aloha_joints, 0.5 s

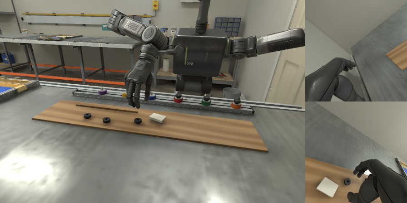R joints 132 33 -117 89 -103 69 -102, 652 -195 81, -1 -1 -100, 94 -33 -1, 49, tips 15 15 124, 24 79 125, 6 79 125, -10 40 66, -21 39 59. L joints 137 61 -71 85 87 -105 24, 504 383 333, 0 0 -100, -100 0 0, 96, tips 15 12 123, 21 -106 124, 4 -106 125, -13 -107 122, -28 -104 102. Torso joints 134. Base. Camera 1186 -51 337, -89 -17 -42, -20 98 2
[2.390, 1.056, -1.235, 1.492, 1.514, -1.837, 0.425, 1.00, 0.015, 0.012, 0.123, 0.021, -0.106, 0.124, 0.004, -0.106, 0.125, -0.013, -0.107, 0.122, -0.028, -0.104, 0.102, 2.297, 0.574, -2.042, 1.550, -1.795, 1.212, -1.786, 0.51, 0.015, 0.015, 0.124, 0.024, 0.079, 0.125, 0.006, 0.079, 0.125, -0.010, 0.040, 0.066, -0.021, 0.039, 0.059, 0.134, 0.000, 0.000, 0.000]

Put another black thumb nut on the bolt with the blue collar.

[2.387, 1.058, -1.235, 1.494, 1.514, -1.836, 0.426, 1.00, 0.015, 0.012, 0.123, 0.021, -0.106, 0.124, 0.004, -0.106, 0.125, -0.013, -0.107, 0.122, -0.028, -0.104, 0.102, 2.252, 0.595, -2.063, 1.511, -1.813, 1.107, -1.871, 0.51, 0.015, 0.015, 0.124, 0.024, 0.079, 0.125, 0.006, 0.079, 0.125, -0.010, 0.040, 0.066, -0.021, 0.039, 0.059, 0.134, 0.000, 0.000, 0.000]
